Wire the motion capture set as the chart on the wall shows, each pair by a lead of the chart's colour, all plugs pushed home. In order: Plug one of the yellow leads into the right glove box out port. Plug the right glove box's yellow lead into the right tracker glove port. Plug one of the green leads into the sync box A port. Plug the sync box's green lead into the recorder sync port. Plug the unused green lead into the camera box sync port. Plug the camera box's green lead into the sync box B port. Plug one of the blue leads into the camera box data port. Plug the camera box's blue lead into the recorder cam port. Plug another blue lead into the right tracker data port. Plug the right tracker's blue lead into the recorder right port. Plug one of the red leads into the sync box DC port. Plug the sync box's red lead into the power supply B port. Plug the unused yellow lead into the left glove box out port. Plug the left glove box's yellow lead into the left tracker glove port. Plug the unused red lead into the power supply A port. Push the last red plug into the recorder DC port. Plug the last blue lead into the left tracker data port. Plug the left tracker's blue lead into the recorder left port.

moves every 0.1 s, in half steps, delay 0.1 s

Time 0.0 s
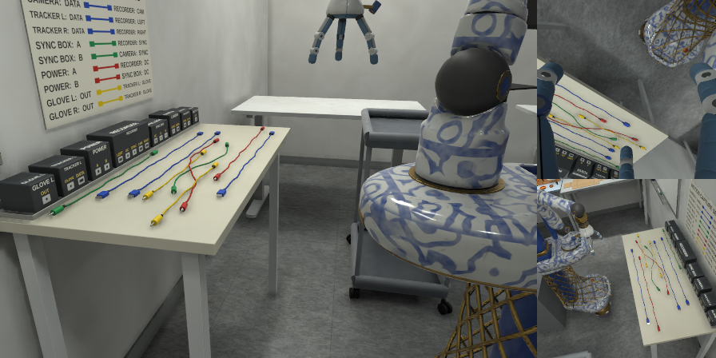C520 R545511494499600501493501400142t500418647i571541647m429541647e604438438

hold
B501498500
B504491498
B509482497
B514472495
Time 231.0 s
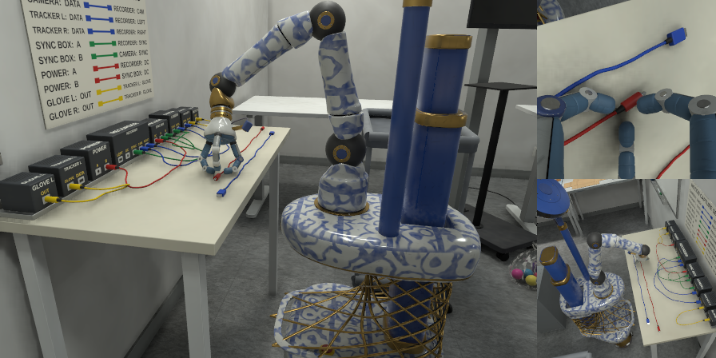C520 R468586489499583444412473462025t500479633i517510633m482510633e538491513

R501506497500502500500t500504500i496497500m505497500
Rt500504500i496497500m505497500
R500504500t500504500i495497500m505497500
Rt500504500i495497500m505497500
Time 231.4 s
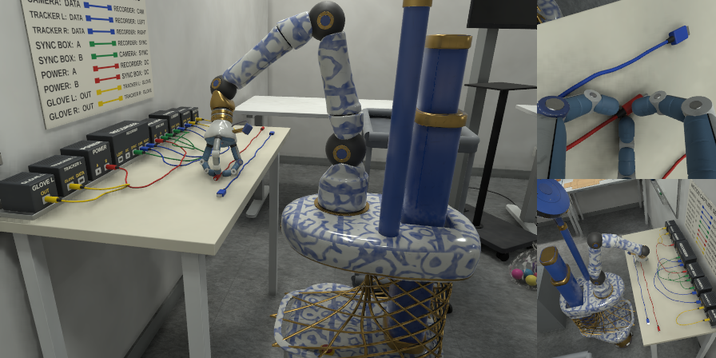C520 R469587488498583444411473463014t500483633i513507633m488507633e538491513

R500504500t500505500i499500500m505497500
Rt500505500m501499499
R500506500t500505499i500500499
Rt500500499m502499498
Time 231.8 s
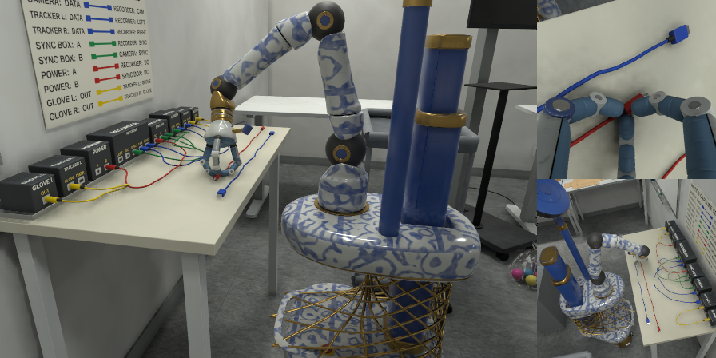C520 R468587488498583444411473463010t500488633i513508633m490506634e538491513

R500502500t500502498i495497498m506496497
R502496499t500502498i494496497m507495496
R502488499
R502480499t500503498m507496495
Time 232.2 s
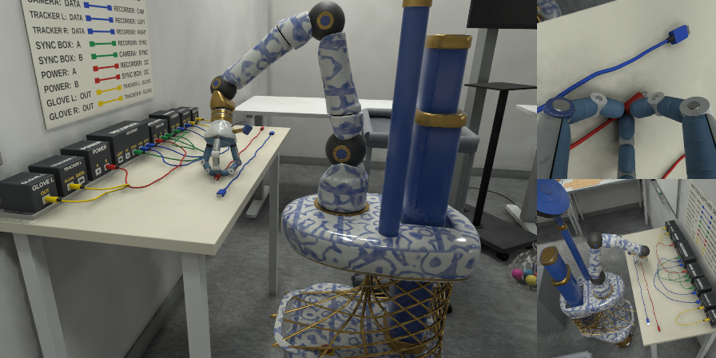C520 R469587488498583444411473463006t500488632i510506631m492505633e538491513

R500474500t500504497i497498498m506496495
R500466500i497498498m507496495
R498464501
R501476502i498499499
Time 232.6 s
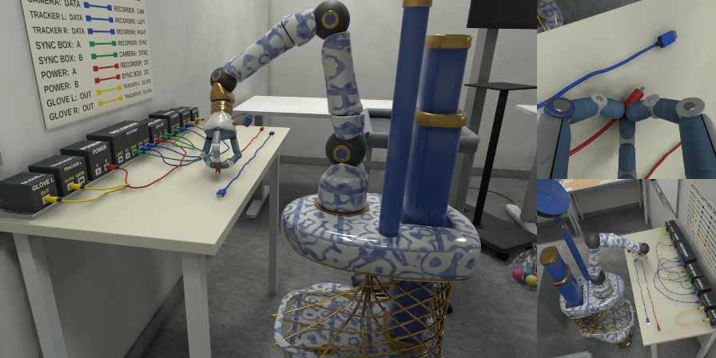C520 R469580488498583445411473463003t500489632i507504629m493505633e542490512

hold
R500498500
hold
hold
R492492498498508501500
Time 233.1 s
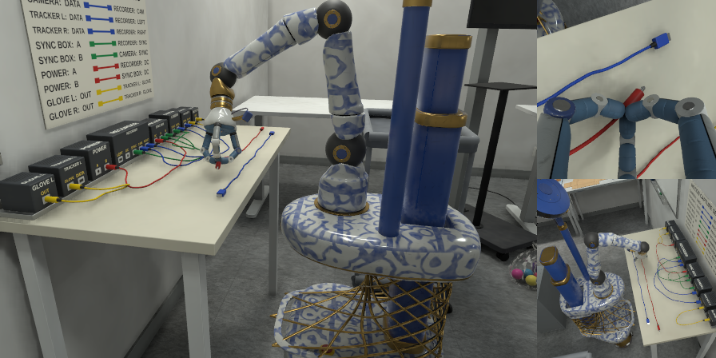C520 R469579488498583444411473463003t500489632i507504629m493505633e542490512

R483484493498518501500
R472476490498526501500
R466472489497532499500
R463472486497538499500
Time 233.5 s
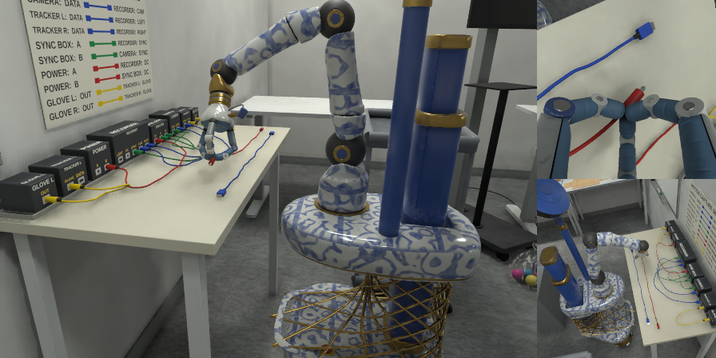C520 R463574487489582444406473478003t500489632i507504629m493505633e544489511

R463474486498540501500
R463480486499538503500t500505497i497499499m507495494
R464486488497538504500t500506497m508494494
R463490486497538504500t500505497m507495494
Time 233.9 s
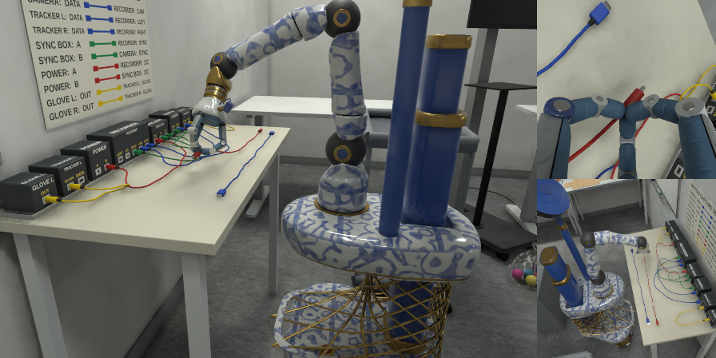C520 R456570484475582448404472502002t500489632i507504629m493506633e547489509

R465492487498538501500t500506497i496498498m508494493
R464494488498538501500t500506496i495497497m509493492
R465496485499538503500
R465496485499538503500t500506496
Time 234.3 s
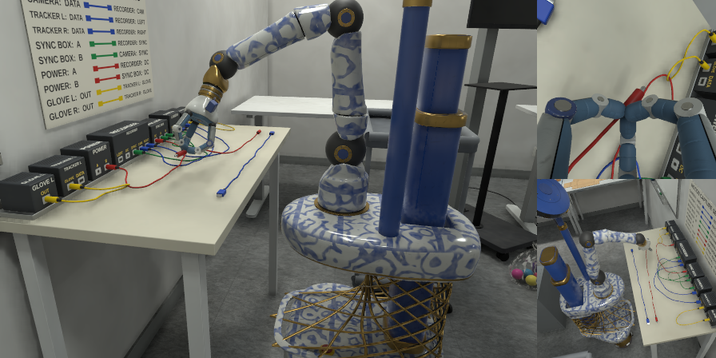C520 R448569482462581456408472528001t500490632i506503629m493506633e548489508

R465498487499538503500
R465500487499538503500
R465500487500538504500
R464502488500538504500
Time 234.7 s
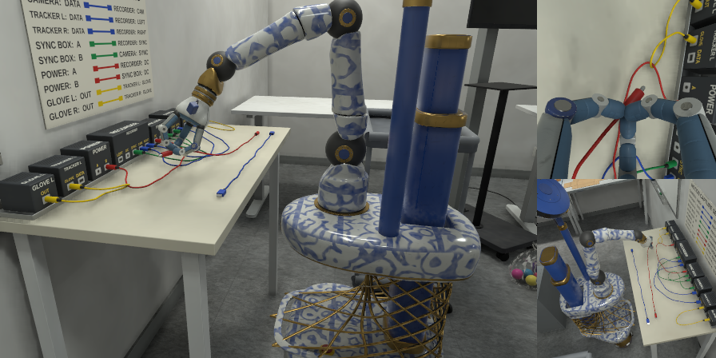C520 R440569479450580467420472553001t500490632i506503629m493506633e548489507

R464502488499538503500
R464504488499538503500
R463504486500538504500
R461508487500538504500
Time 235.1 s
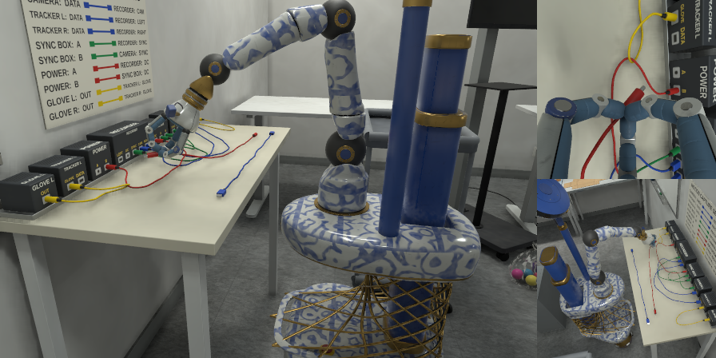C520 R432569477442579481437471572001t500490632i506503629m493506633e543489507

R459510488500538504500
R458516489502540504500
R455520488502540504500
R453528489500538504500
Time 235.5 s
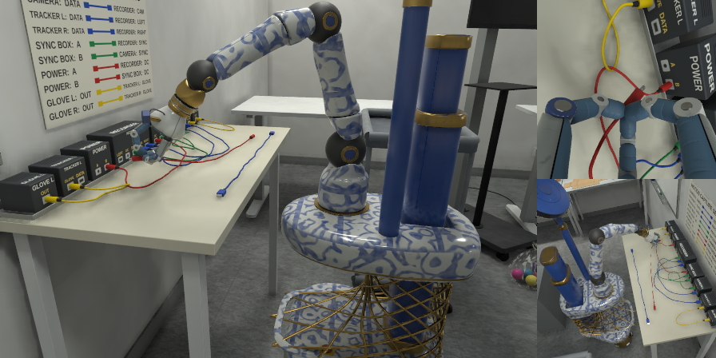C520 R424572474438579498459470586001t500490632i506502629m493506633e534491505

R455532493500536504500e437524473
R463528495502530504500
R473520497502522504500
R485512497
